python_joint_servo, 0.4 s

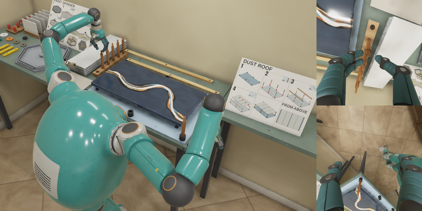R joints 108 134 -65 127 -57 108 45, 216 -442 1135, 0 0 -100, -93 37 0, 126, tips 0 -75 146, 12 74 147, -12 74 147. L joints 87 92 -66 72 -83 89 117, 508 559 1035, 13 6 -99, -42 91 0, 26, tips 0 23 146, 12 -21 147, -12 -20 146. Torso joints 458. Base. Camera -461 -811 2000, 56 51 -65, 69 -72 3
right.servo_j([1.881, 2.345, -1.139, 2.218, -0.990, 1.877, 0.783])
right.gripper.move(0.126)
right.move_thumb(0.000, -0.075, 0.146)
right.move_index(0.012, 0.074, 0.147)
right.move_middle(-0.012, 0.074, 0.147)
left.servo_j([1.521, 1.606, -1.150, 1.255, -1.456, 1.547, 2.034])
left.gripper.move(0.026)
left.move_thumb(0.000, 0.023, 0.146)
left.move_index(0.012, -0.021, 0.147)
left.move_middle(-0.012, -0.020, 0.146)
torso.move(0.458)
base.move(0.000, 0.000, 0.000)

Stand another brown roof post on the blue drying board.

right.move_index(0.012, 0.074, 0.146)
right.move_middle(-0.012, 0.073, 0.146)
left.servo_j([1.430, 1.588, -1.167, 1.266, -1.448, 1.444, 2.038])
left.move_thumb(0.000, 0.022, 0.146)
left.move_middle(-0.012, -0.021, 0.146)
